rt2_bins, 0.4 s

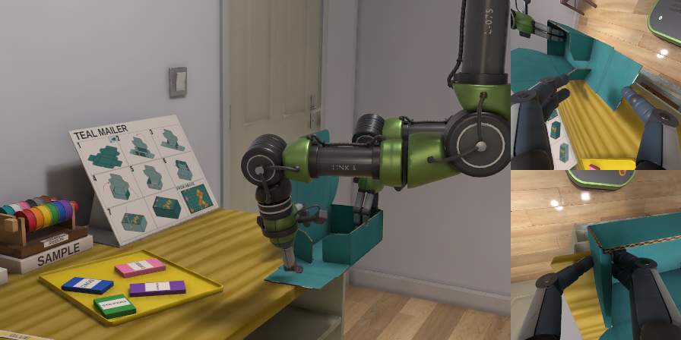R 439 -152 34, 2 19 -98, -13 97 18, 4, tips 0 -9 141, 12 12 144, -12 12 145. L 398 209 89, 17 -78 -60, -30 53 -79, 76, tips 0 47 146, 12 -46 147, -12 -46 147. Base. Camera -248 1217 478, 59 -78 -20, -80 -60 1

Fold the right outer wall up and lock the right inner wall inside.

0 128 128 128 128 128 128 255 128 128 128 128 128 128 128 128 128 128 139 123 136 104 104 127 128 127 128 128 130 128 128 130 128 128 128 128
